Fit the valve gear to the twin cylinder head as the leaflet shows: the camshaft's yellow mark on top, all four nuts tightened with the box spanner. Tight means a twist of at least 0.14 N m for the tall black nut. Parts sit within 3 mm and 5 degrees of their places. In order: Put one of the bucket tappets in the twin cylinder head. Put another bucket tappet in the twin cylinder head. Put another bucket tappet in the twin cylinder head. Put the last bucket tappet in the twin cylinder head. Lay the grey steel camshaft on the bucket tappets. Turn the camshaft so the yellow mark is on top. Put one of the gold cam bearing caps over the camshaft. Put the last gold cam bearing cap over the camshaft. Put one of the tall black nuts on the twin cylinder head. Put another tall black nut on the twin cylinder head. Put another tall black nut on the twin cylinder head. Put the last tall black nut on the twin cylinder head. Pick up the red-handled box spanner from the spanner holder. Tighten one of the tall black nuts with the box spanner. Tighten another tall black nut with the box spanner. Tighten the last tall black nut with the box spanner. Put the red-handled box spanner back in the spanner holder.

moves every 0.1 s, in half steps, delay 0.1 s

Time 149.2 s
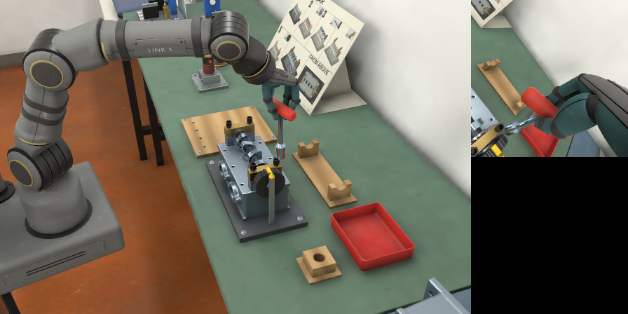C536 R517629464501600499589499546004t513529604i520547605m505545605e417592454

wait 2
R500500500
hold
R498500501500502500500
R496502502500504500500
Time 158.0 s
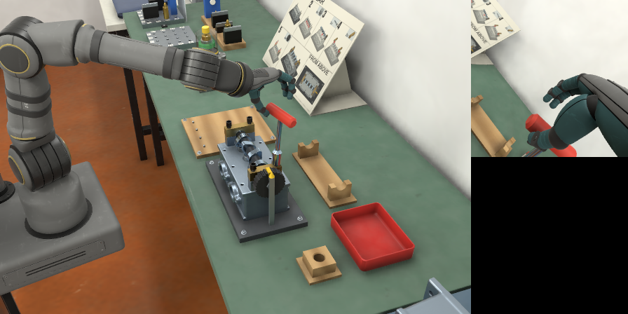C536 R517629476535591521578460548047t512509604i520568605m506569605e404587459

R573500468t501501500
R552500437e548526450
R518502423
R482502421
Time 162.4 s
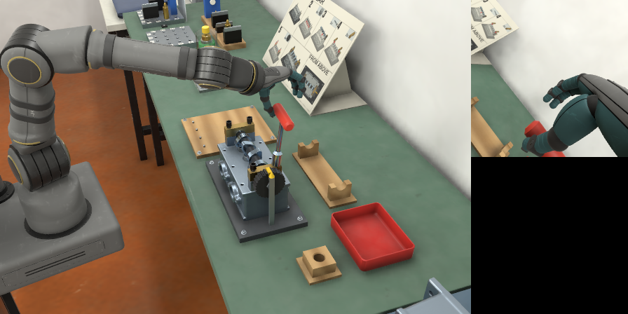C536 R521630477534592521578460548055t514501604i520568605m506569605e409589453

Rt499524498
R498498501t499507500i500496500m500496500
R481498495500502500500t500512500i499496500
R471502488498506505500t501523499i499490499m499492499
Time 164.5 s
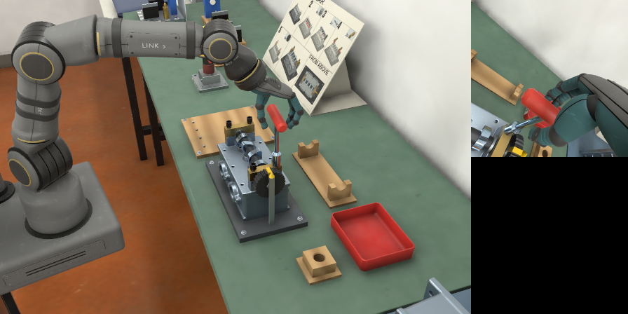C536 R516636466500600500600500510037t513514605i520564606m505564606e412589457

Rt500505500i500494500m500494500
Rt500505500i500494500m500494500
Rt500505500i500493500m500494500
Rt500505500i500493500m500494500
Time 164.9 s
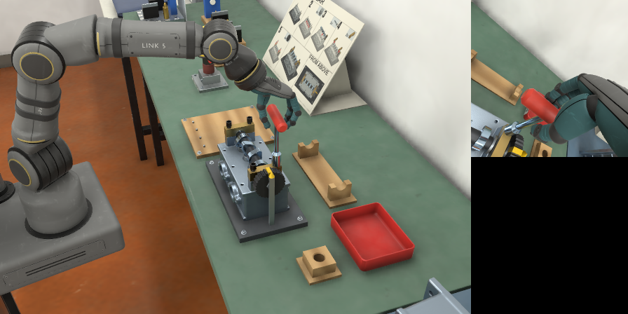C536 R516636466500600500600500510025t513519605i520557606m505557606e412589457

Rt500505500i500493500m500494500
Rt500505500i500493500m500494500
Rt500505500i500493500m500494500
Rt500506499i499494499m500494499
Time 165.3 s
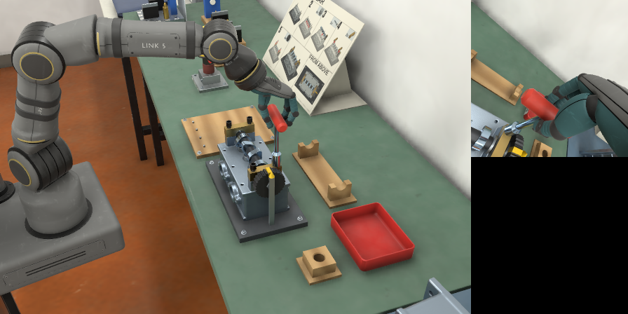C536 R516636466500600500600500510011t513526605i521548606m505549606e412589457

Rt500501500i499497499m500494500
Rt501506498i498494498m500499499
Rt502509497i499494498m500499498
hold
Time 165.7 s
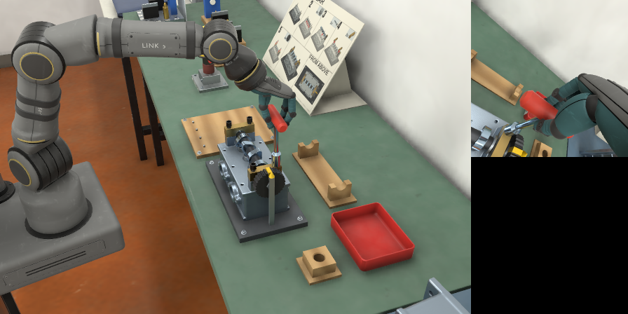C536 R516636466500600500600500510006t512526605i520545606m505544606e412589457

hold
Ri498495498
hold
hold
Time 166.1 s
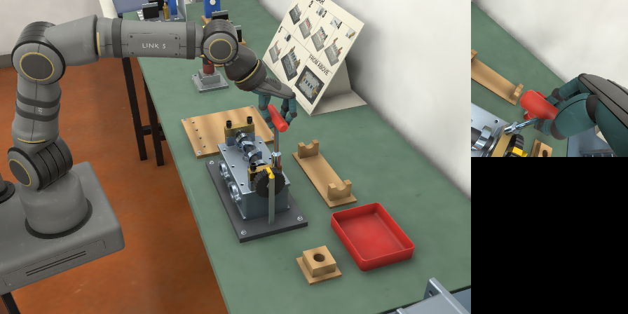C536 R516636466500600500600500510005t513528604i521545606m505544604e412589457

hold
hold
R500498500
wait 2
R500476500
R500454504
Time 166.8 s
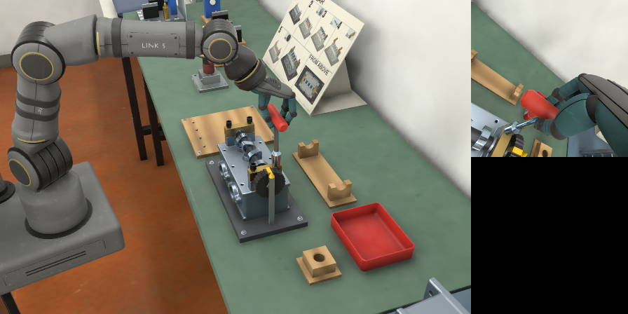C536 R516636466500600500600500510004t513528604i520545606m505544604e411589457

R495432524500496500500
R486424549500492500500
R477434585500486500500
R468452611500482500500
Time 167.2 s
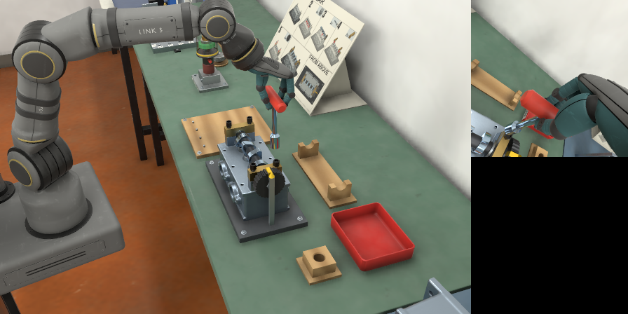C536 R514625471500600500599500512004t513528604i520545606m505544604e411589458

R462474628500476500500
R461492635500474500500
R461510635500474500500
R462524628500476500500
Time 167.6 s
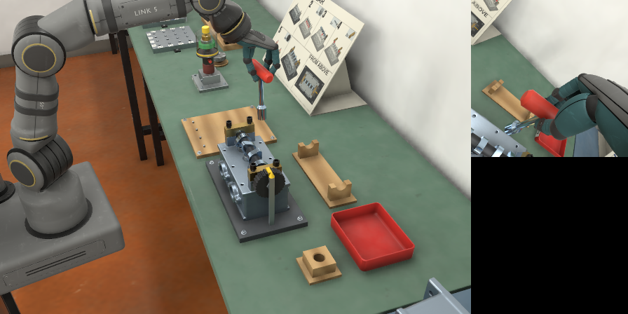C536 R508621492501600500597500525004t513528604i520545606m505544604e409588462

R471544603500480500500
R480556571502486499500e499500503
R490546539
hold
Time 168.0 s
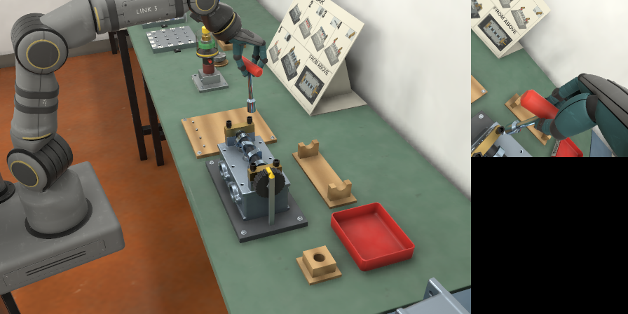C536 R503628508501600500593499535004t513528604i520545606m505544604e408588464

hold
hold
hold
hold
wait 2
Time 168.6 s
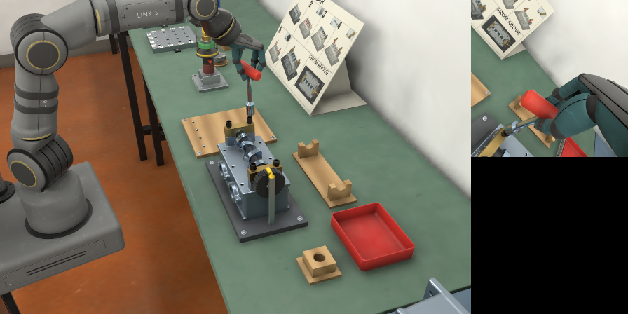C536 R503630510501600500593499536004t513528604i520545606m505544604e408588464

R501500497
hold
hold
R502498499
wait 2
R497502497
R494504496500498500500
R494504496
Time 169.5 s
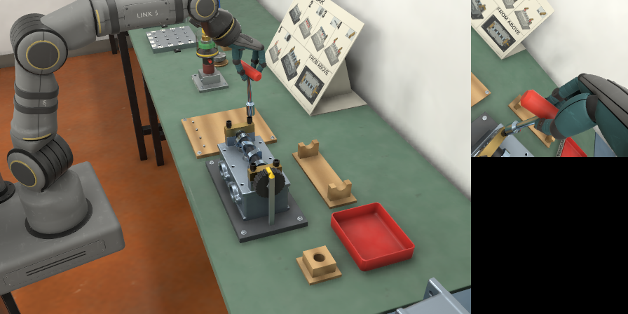C536 R503630509501600500593499536004t513528604i520545606m505544604e408588464

hold
hold
hold
R502502499t501507498m500500501
R502506499
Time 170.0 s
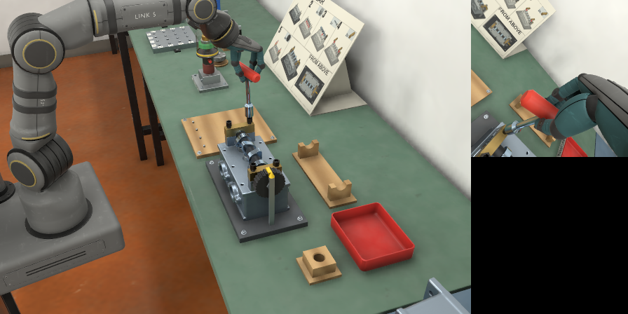C536 R502631509501600500593499537004t513528604i520545606m505544604e407588464

R502508499
R501508497500496500500
R501504497500478500500m500499499
R501504497500462500500
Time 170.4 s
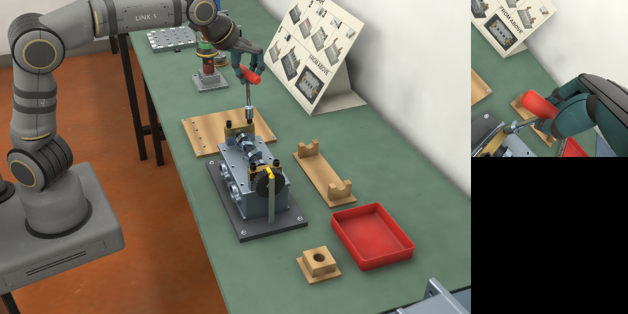C536 R502632509501600500593499537004t512528604i520545606m505545605e407588464

R502502499500484500500
R501502502500522500500
R499502503500554500500
R499502503500560500500
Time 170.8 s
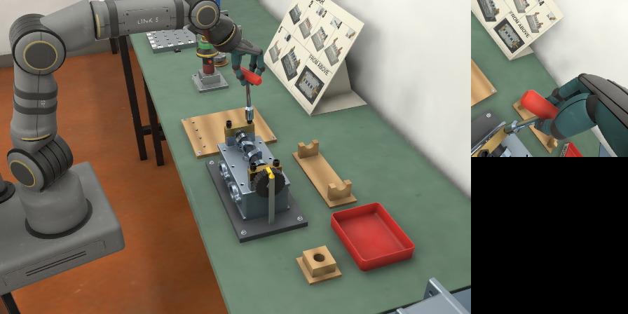C536 R502633509501600500591499541004t512528604i520545606m505545605e408588463

R500500500500524500500
R501502497500486500500
R503506497500470500500
R502510499
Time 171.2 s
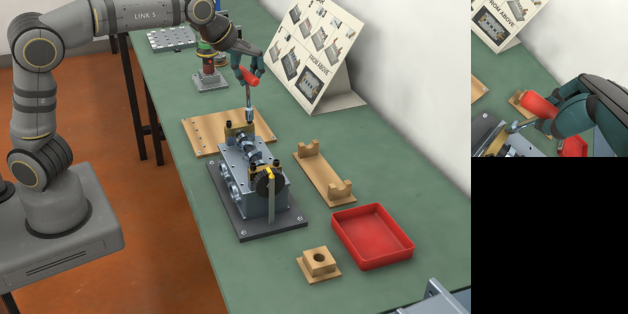C536 R502633509501600500595500530004t512528604i520545606m505545605e407588465

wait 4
Rt501503499i500498499
Rt500499500i500499500m500499500
Ri500501500m500501500
Rt500499500i500502500m500502500
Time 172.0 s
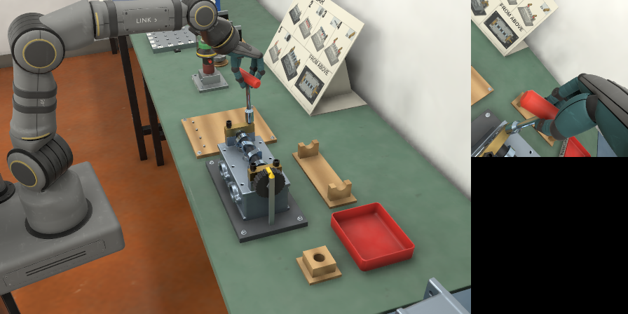C536 R502635509501600500593499536006t512527604i521545606m505545605e407588464

Rt500498500i500503500m500503500
Rt500497500i500503500m500504500
Rt500492500i500512500m500511500
Rt501487500i500516499m500516500
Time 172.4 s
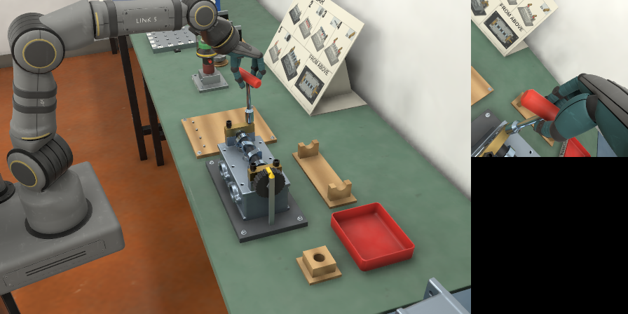C536 R502635509501600500593499536011t512525604i521548606m505548605e407588464

Rt501484500i499515499m500518500
Rt501489500i499513499
Rt500495500i499507500
hold
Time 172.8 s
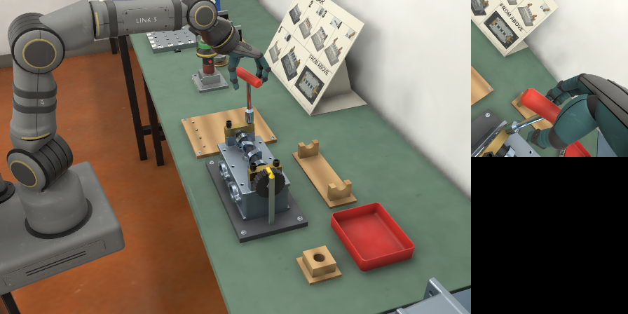C536 R502635509501600500593499536044t513510604i520566605m505567605e407588464

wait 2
R499498498502496495500
R497492497507490486500
R495486498512486476500
R494482496516484470500
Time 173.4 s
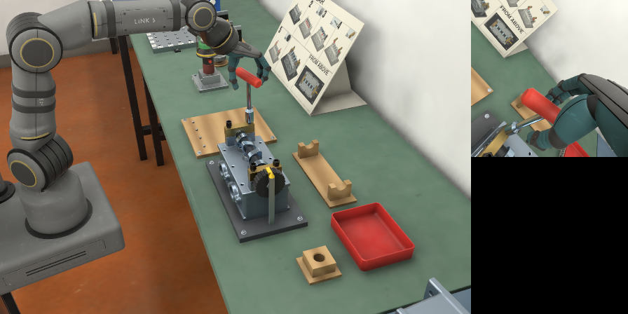C536 R502634509502600501593498538046t513510604i520568605m505568605e405587465

R496480495517482469500
R497480493517482469500
R498480494515482468500
R496482495515484468500
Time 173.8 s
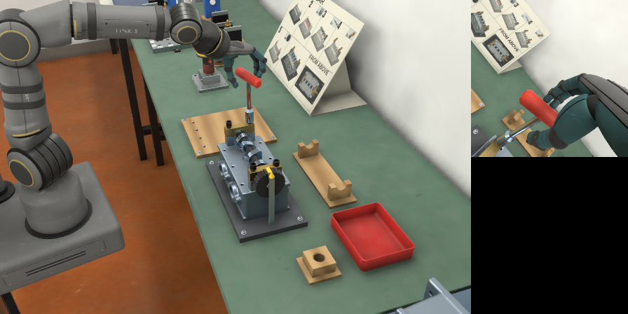C536 R501631509520597512586477546046t513510604i520568605m505568605e396586468

R494484511513486473500
R489488537
R501496560
R525500570
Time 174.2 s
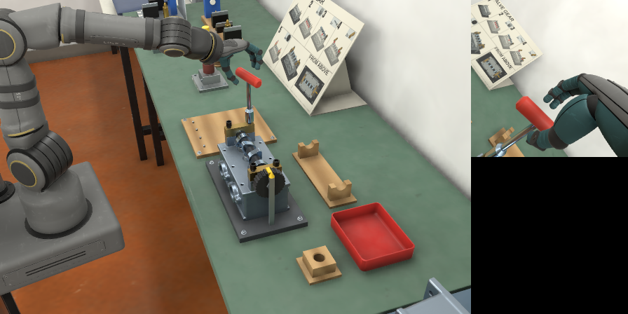C536 R500628510533592521577461551046t513510604i520568605m505568605e390586469

R553500556
R574498528502500499500
R579498493t500501500
R569498458
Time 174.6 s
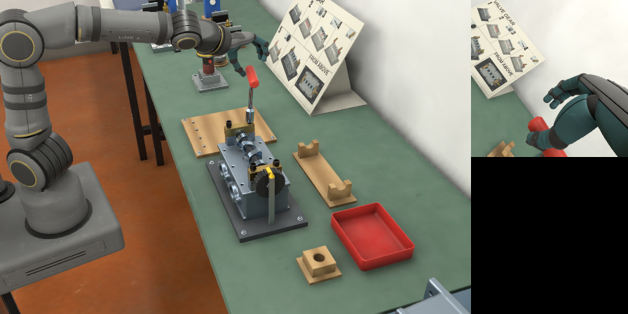C536 R506628520533592521576460551047t513509604i520568605m505568605e400586467

R544500434t500502500
R510500420
R474502426
R442502444
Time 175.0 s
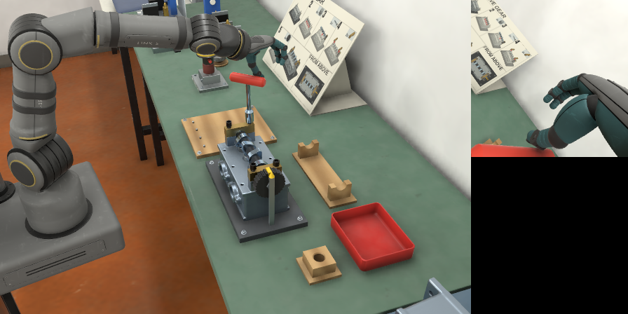C536 R515628511534592522576460551045t513511604i520568605m505568605e406588463

R426500479e412494560
R421500513t499499500e414500568
R439502547t500499500e437504557
R464502571
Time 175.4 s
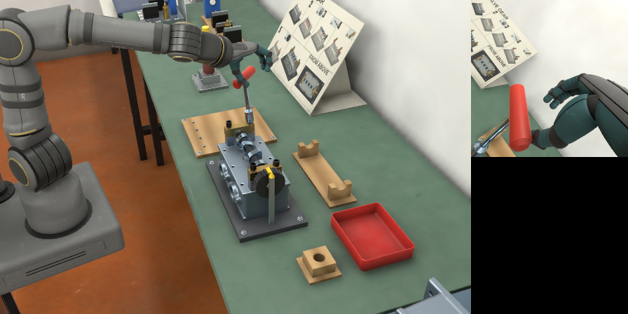C536 R504628505535591522576459550044t512511604i520568605m505568605e393586471

R499502576t500498500
R534506571499500503500t501499500
R559500549
R577494518502500499500
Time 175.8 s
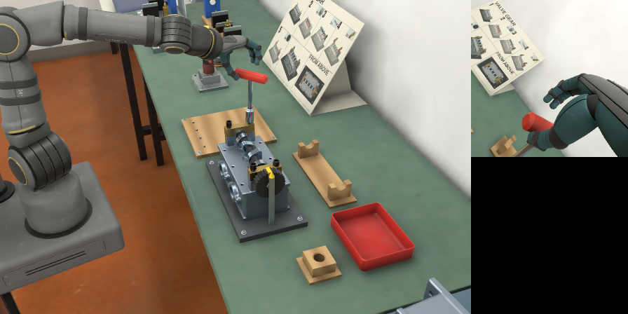C536 R501629517533592521576460551046t512510604i520568605m505568605e392586473

R578490485
R566494451
R541500431
R505500424
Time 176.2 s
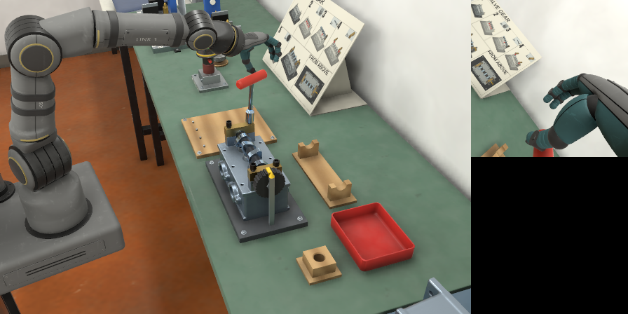C536 R512628518533592522576460551047t513509604i520568605m505568605e408588460

R477500429
R460502451
R457506475
R456508488t499500500
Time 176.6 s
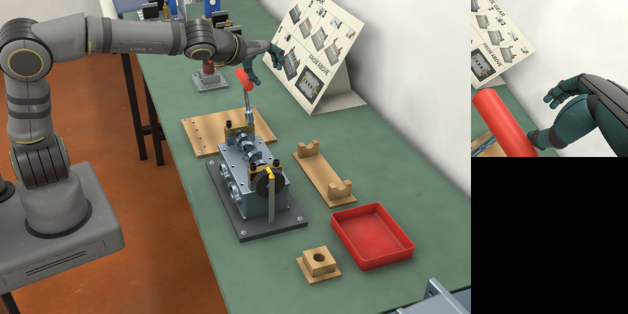C536 R512628506534591522576459550045t513510604i520568605m505568605e403587457

R452504500
R446498522
R449496549t500500501
R470498573e493498514
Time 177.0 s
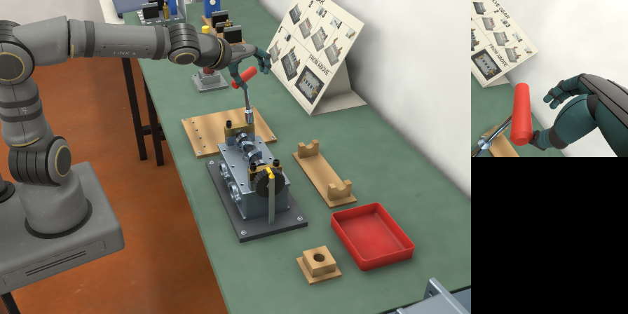C536 R505629505534591522576460550045t512510604i520568605m505568605e397587453

R499500581e514496540
R529504570e532496567
R552504552501500502500
R567498522500500500500
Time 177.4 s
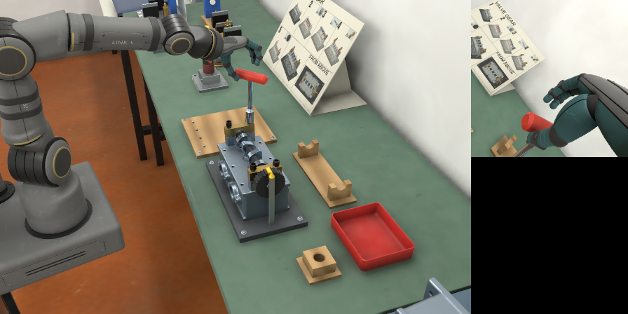C536 R501629517533592522576460551046t512510605i520568605m505568605e397586458

R575494493t501501499
R567492459
R548496433
R513498421
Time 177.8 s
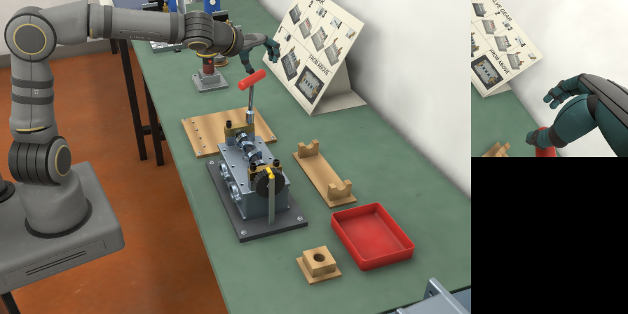C536 R512629518533592521577461551046t513510605i520568605m505568605e402588477

R476500421
R444504443t499499500
R424506473t499499500
R426502514
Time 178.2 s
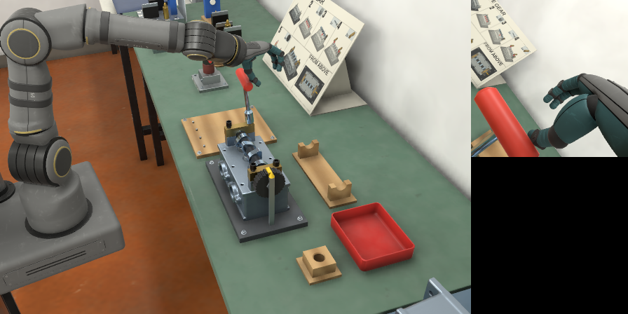C536 R511629506534592522577460550044t513511604i520568605m505568605e401586467

R437496546t499499500
R464494571
R495498582t500499500e513498531
R523502571e530498552
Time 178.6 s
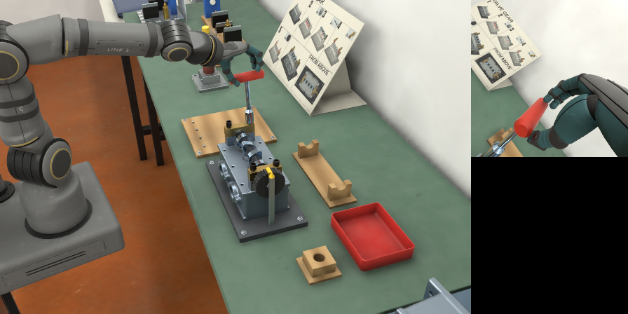C536 R500629510534591522576460550045t512510604i520568605m505568605e395587454

R541502552
R546500527t501500500
R540498514
R529496503501500497500
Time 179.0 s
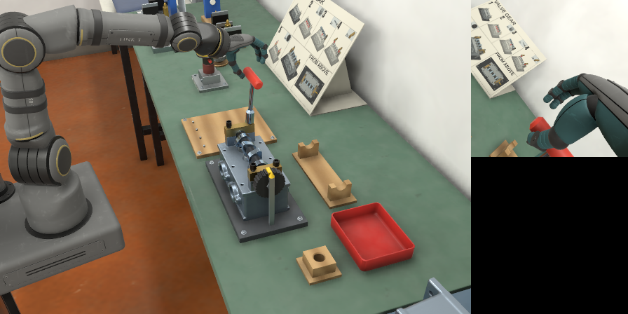C536 R505630520533592522577461551046t512509604i520568605m505568605e399586465

hold
hold
Rt501501500
hold
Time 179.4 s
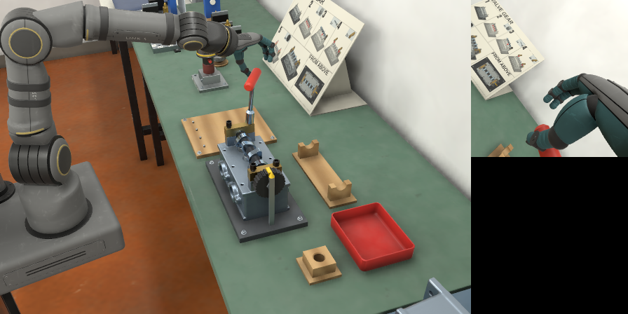C536 R508629521534592522576460551047t513509604i520568605m505568605e400587471

Rt500502500
R510500494
R534498482
R550500464
R545502442
